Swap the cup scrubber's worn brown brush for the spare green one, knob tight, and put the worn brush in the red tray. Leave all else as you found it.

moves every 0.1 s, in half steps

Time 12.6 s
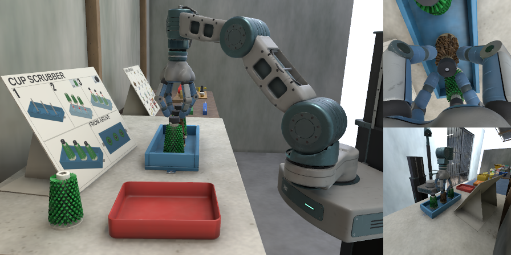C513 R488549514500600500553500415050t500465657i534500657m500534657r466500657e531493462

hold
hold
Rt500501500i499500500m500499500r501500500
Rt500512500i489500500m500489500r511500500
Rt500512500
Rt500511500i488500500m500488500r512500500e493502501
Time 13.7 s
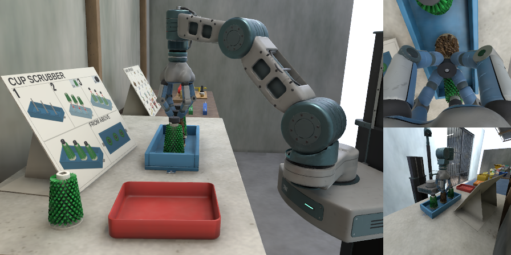C513 R488550514500600500555500416024t500479656i521500656m500522656r478500656e530493462

R500496500500440500500
R500496500500408500500i479500488
R500496500500392500500t500517492i475500486m500474485r526500485
R500496500499388502500t500519490i472500483m500471482r529500482
R500496500499388502500t500521488i469500480m500468479r532500479
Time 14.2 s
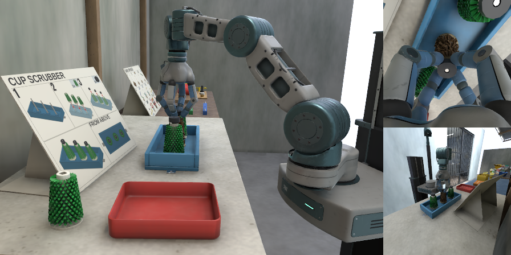C513 R488550514501600500599499484024t500479656i521500656m500522656r478500656e534493462

R500496500499390502500
R500496500499390502500m500469480
R500496500499390502500m500468479r532500479
R500496500500390500500e507498503
R500496500500390500500e502492501
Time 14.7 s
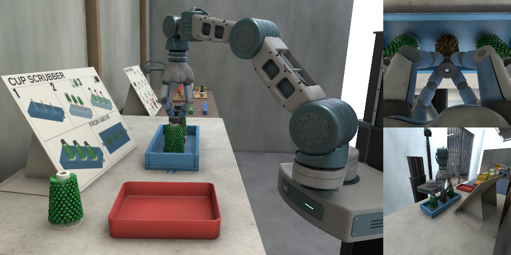C513 R487550514500600500565500576024t500479656i521500656m500521656r478500656e537493463

R500496500500390500500t500522488i468500479r533500478
R500496500500390500500
R500496500500390500500
R502496501500388500500e502492501
R502496501500388500500
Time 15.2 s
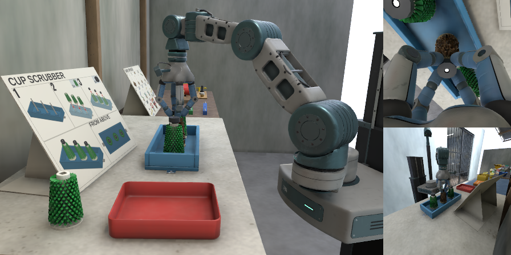C513 R487549514500600500468500595024t500479656i521500656m500521656r478500656e539493464

R502496501500390500500e500488496
R502496501500390500500
R499496502500390500500
R499496502500390500500e498498504
R499496502500390500500e495492491
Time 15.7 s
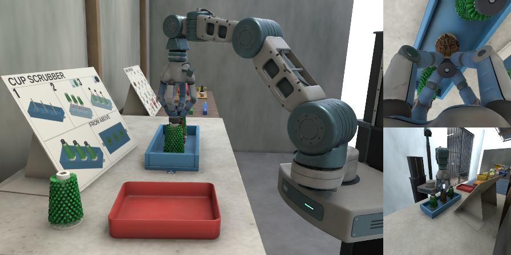C513 R487549514500600500405500532024t500479656i521500656m500521656r478500656e539493464

R501496503500388500500
R501496503500388500500
R499496502500390500500e498502499
R500496500500390500500e496496489
R499496502502388501500
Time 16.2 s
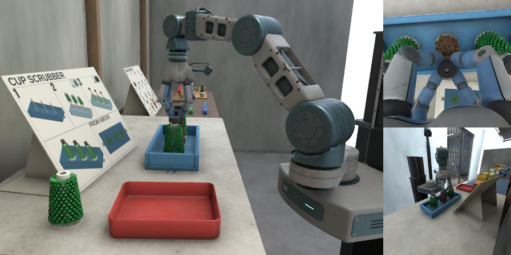C513 R488549514500600500431500428024t500479656i521500656m500521656r478500656e539491464

R499496502502388501500
R499496502500390500500
R499496502500390500500
R499496502500388500500
R499496502500388500500
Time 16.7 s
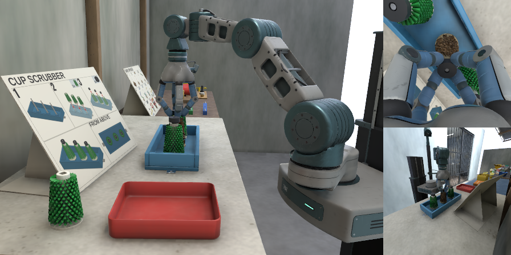C513 R488549514500600500517500401024t500479656i521500656m500521656r478500656e539493468

R499496502499390502500t500521489
R500496500499398502500
R500496500499434502500
hold
hold
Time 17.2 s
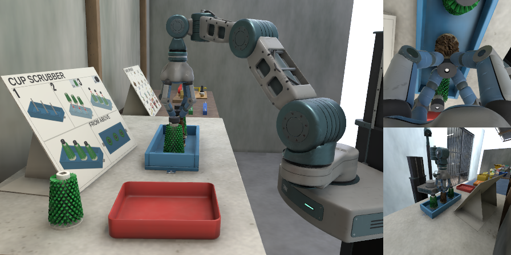C513 R488549514500600500583500444024t500479656i521500656m500521656r478500656e538493471

Ri469499480
Rt500516492i476500486m500475485r525500485
Rt500505498i491500496m500491496r509500496
Rt500499500i501500500m500501500r499500500
Rt500497500i503500500m500503500r497500500
R500498500500506500500t500496500i504500500m500504500r496500500
R500498500500524500500
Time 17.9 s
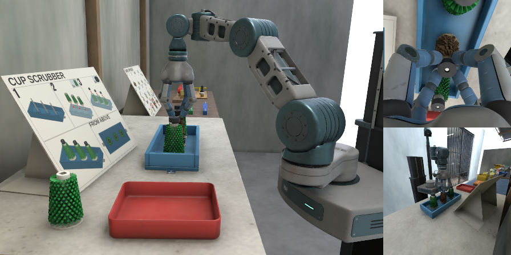C513 R487549514500600500582500442031t500475656i524500656m500525656r475500656e538492471

R500500500500546500500
R500500500500576500500t500497500i503500500m500502500r498500500
R500500500501598498500t500497501i503500501m500503501r497500501
R500500500501608498500t500497501i503500501
R500500500500610500500m500502501
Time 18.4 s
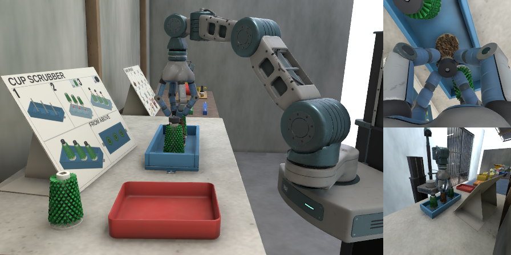C513 R487549514500600500523500403039t500471657i528500657m500529657r471500657e539492468

R501498498500610500500
R500498500500610500500i501500500m500501500r499500500
R498500499501610498500
R498498499501610498500
R498498499503608499500
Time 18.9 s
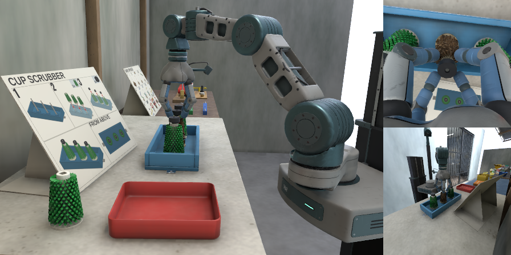C513 R488549514500600499428500430041t500470657i529500657m500530657r470500657e538491464

R499496502502608501500
R500498500500610500500e494500495
R500502500500610500500
R500502500500610500500
R501500498500608500500
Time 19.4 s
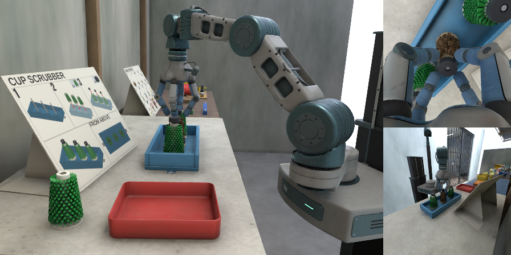C513 R487549514500600500403500525041t500470657i530500657m500530657r470500657e537492462

R500500500500608500500
R499502502500610500500
R500502500500610500500
R501500498500610500500
R500500500500610500500
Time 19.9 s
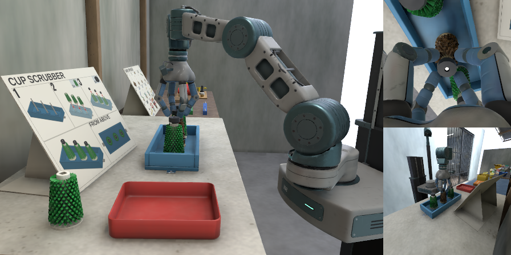C513 R488549514499600500471500596041t500470657i530500657m500530657r470500657e532493462

R500500500498608499500
R500500500498608499500
R500500500501610498500
R500500500501610498500
R500502500500608500500
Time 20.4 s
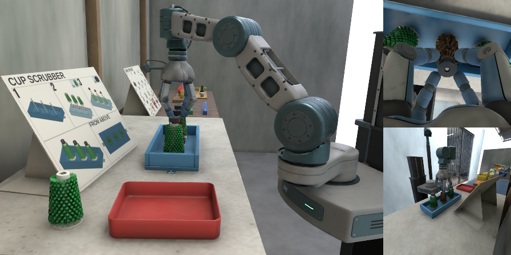C513 R487549514500600500559500581041t500470657i530500657m500530657r470500657e526492464

R500502500498608499500e493500506
R500500500498610499500e502498501
R502498501500610500500e503498499
R500500500500610500500e500500500
R500500500500610500500e500500500
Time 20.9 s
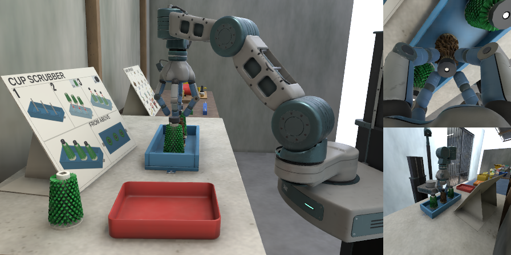C513 R488549514500600500598500482041t500470657i530500657m500530657r470500657e525492465

R500500500500610500500e500500500
R500500500500610500500e497500501
R500500500500604500500e497500501
R500500500500566500500
hold
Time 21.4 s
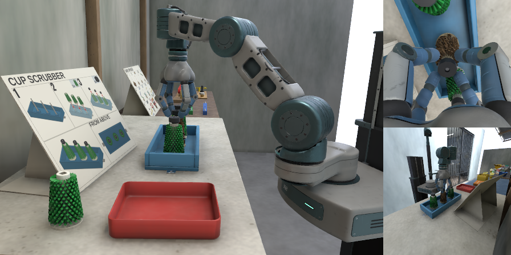C513 R488549514500600500548500412041t500470657i530500657m500530657r470500657e525493465

hold
hold
Rt500505500i496500500m500495500r505500500
hold
Rt500505500i496500500m500495500r505500500
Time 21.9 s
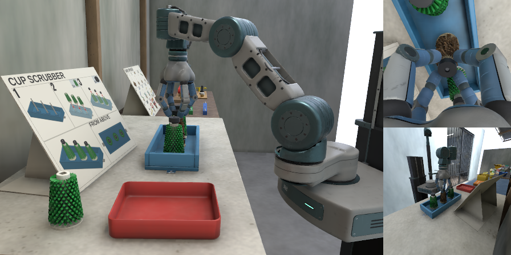C513 R488549514500600500547500412033t500475657i526500657m500526657r474500657e524493465

R500500500500498500500t500505500i496500500m500495500r505500500
R500500500500488500500i496500500m500496500r505500500
R500500500500472500500t500501500i498500500m500499500r501500500
R500500500500440500500t500510495i486500494m500484493r515500493
R500500500500408500500t500518490i474500485m500472484r527500484
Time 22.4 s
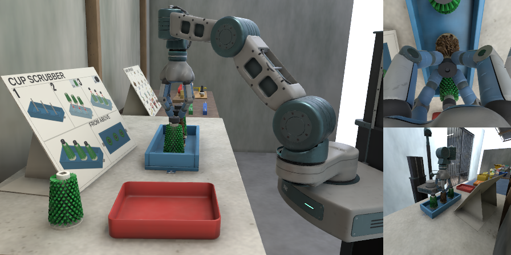C513 R487549514500600499573500432025t500479657i522500657m500523657r478500657e526493464

R500498500502390501500t500518490i474500485m500471483r528500484
R502498501502386501500t500515492i477500487m500474485r525500486
R502496501502388501500r524500486
R502496501500388500500
R502496501499388502500t500515492r525500486e528502497
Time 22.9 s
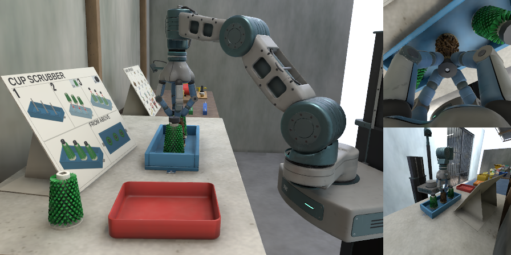C513 R487549514501600500596499529024t500479656i521500656m500522657r479500657e531492462

R502496501499388502500
R502496501499390502500
R501496503500390500500t500516491i476500486m500473484r525500485
R499496502499388502500
R499496502499388502500e517522512
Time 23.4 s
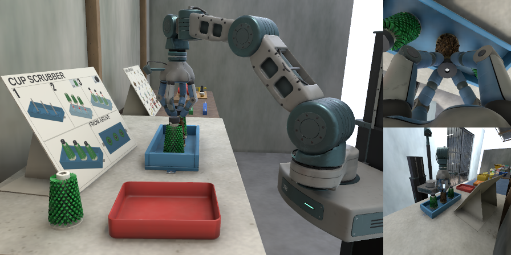C513 R487549514500600500524500597024t500479656i521500656m500522657r478500657e536492462

R501496503500388500500t500517491i475500485m500472483r528500483
R501496503500388500500t500518491i473500484m500470482r529500483
R499496502500388500500
R499496502499388502500
R499496502499388502500
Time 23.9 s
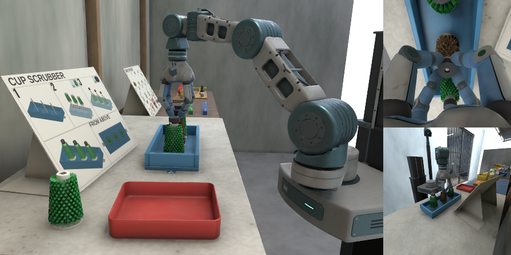C513 R488549514501600500435500576024t500479656i521500656m500522657r479500656e539493465

R499496502499390502500
R499496502500390500500
R499496502500388500500t500517491i474500484m500471482r528500483e492496527
R499496502500388500500
R499496502498388499500
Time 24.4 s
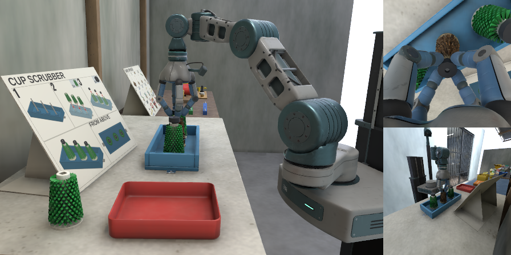C513 R488549514500600501404500473024t500479656i521500656m500522657r479500656e538493471

R499496502498388499500
R499496502499388502500
R500496500499388502500e493494515
R500496500500388500500e498496504
R500496500501388498500e497496501
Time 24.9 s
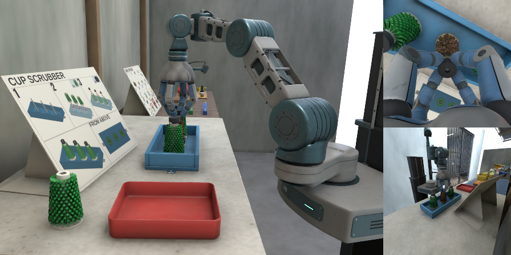C513 R488549514500600500475500403024t500479656i521500656m500522657r479500656e536493475

R500496500500388500500e500498500
R500496500500388500500e502498496
R500496500500388500500e498498499
R500496500500388500500e497498501
R500496500500396500500e501498498
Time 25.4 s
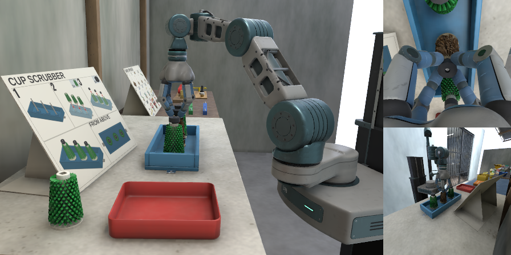C513 R487549514500600500570499429024t500479656i521500656m500522657r479500656e536492475

R502496501502434501500
R502496501502476501500
Rt500515493i476500487m499473485r525500486
Rt500516492i475500485m499472483r527500484
Rt500512494i480500490m500478488r521500489
Rt500504498i493500497m500492497r507500497
Rt500499500i501500500m500501500r499500500
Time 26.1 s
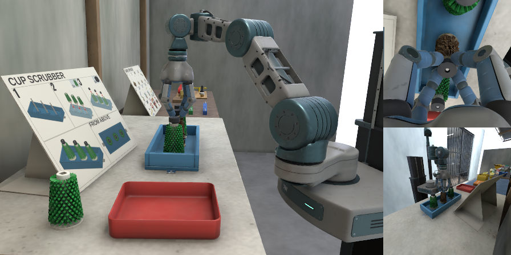C513 R487549514500600500583500444025t500479656i522500656m500522657r478500657e536493475

Rt500497500i503500500m500503500r497500500
R500498500500506500500t500496500i504500500m500504500r496500500
R500500500500524500500
R500500500500546500500
R501500498500576500500t500498500i502500500m500502500r498500500
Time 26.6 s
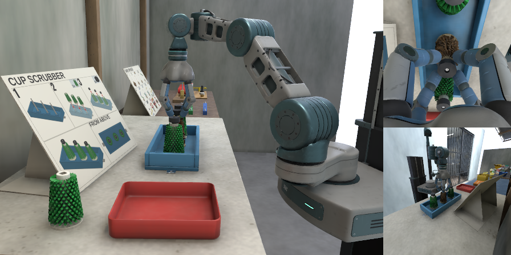C513 R488548514500600500571500430034t500474656i526500657m500527657r473500657e536492474

R501500498500598500500t500498501m500502500r498500500
R500500500500608500500t500498501i502500501m500502500r498500500
R500500500500610500500t500498501i502500501
R500498500500610500500
R498498499502610501500
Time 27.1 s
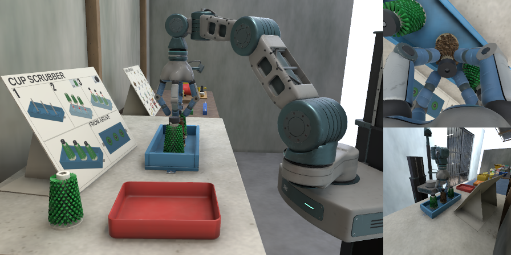C513 R488548514500600499482499402039t500471657i529500657m500529657r471500657e539491469

R498500499503610499500i501500500r499500500
R500500500501608498500
R500498500500608500500
R500498500500610500500
R498498499500610500500e490486478
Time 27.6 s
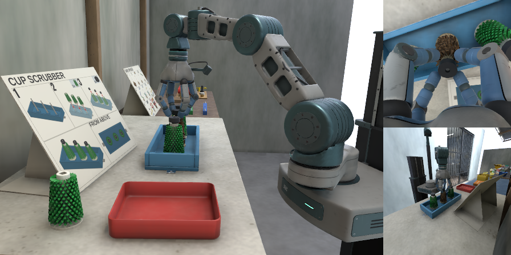C513 R488549514500600499407500464039t500471658i529500657m500529657r470500657e539491465

R497498501501610498500
R500498500501608498500
R500500500500608500500e499482493
R500502500502610501500
R500500500500610500500
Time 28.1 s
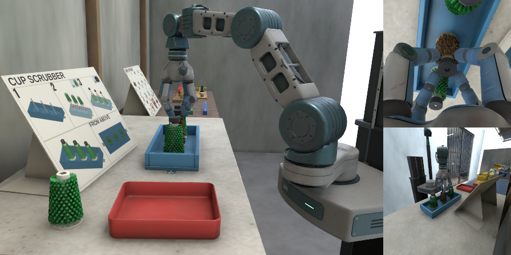C513 R487549514500600500421500561039t500471658i529500657m500529657r470500657e538487462

R501498498500610500500
R502498501500610500500
R501500503500610500500
R500500500499610502500
R498500499499610502500
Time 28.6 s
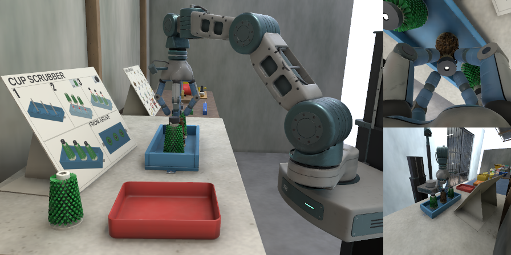C513 R488548514500600500511500599039t500471658i529500657m500529657r470500657e536492462

R499502497500610500500
R500502500501610498500
R500500500501608498500
R500500500501608498500
R500502500501610498500
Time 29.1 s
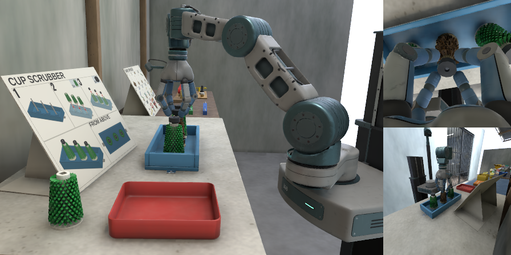C513 R487548514500600500586500551039t500471658i529500657m500529657r470500657e532492462

R500502500500610500500
R500500500500610500500
R500500500501608498500
R500502500501608498500
R500502500500610500500e489498506
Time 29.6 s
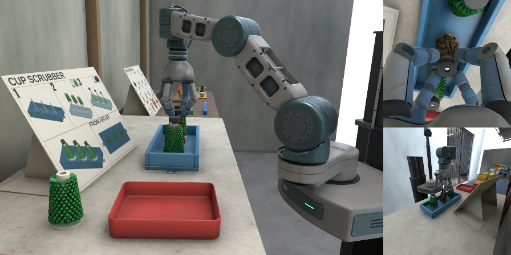C513 R488548514500600501583501444039t500471658i529500657m500529657r470500657e526492464

R500500500498602499500
R503500499498564499500
hold
R500500500500502500500
hold
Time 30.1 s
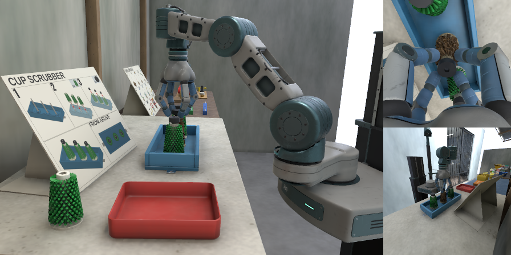C513 R488548514500600500547500412039t500471658i529500657m500529657r470500657e524492465

Rt500505500i495500500m500495500r504500500
hold
Rt500505500i495500500m500495500r504500500
Rt500504500i495500500m500495500r504500500
R500500500500498500500t500503500m500499500r504500500
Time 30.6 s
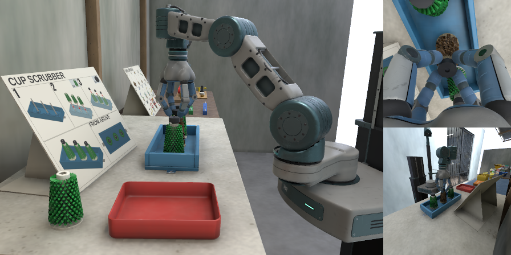C513 R488548514500600500547500412029t500477658i524500657m500524658r475500657e524492465

R500500500500488500500t500501500i499500500m500499500r502500500
R500500500500472500500t500507497i489500495m500488495r509500496
R500500500500438500500t500513493i480500489m500478489r519500490e521500488
R498500499500406500500i481500490r518500491
R500498500500392500500m500480490
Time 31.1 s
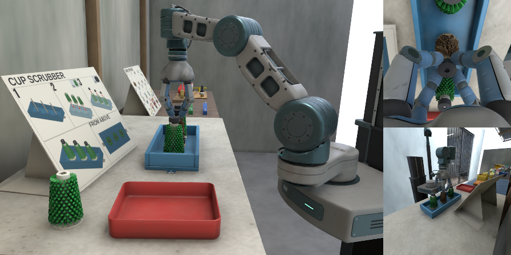C513 R488549514500600500580500440025t500479657i521500657m500522657r478500656e527492463

R500498500500388500500t500513494i480500490m500478489r519500491
R500498500501388503500t500514493i478500488m500476487r521500489
R500498500501388503500
R500498500499388502500
R502498501500388500500
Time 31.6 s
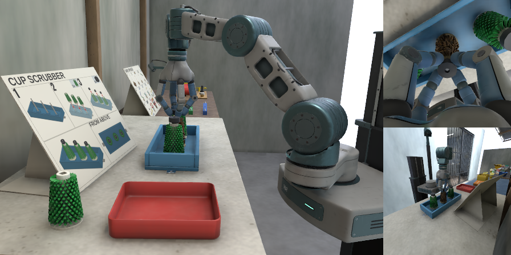C513 R487549514500600500592500538024t500479656i521500657m500522657r478500656e533492462

R502498501500388500500
R502498501499388502500
R502498501499388502500
R501498503499388502500e518516515
R501498503500390500500
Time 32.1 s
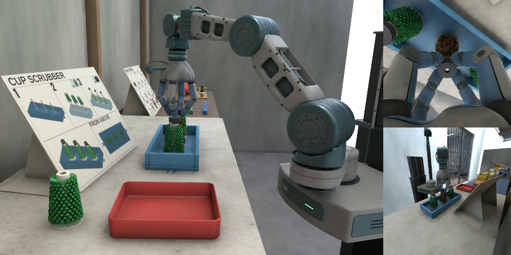C513 R487549514500600500513500599024t500479656i521500657m500522657r478500656e537492463

R501498503500390500500
R501498503500388500500
R501498503500388500500
R501498503500390500500
R499498502499390502500
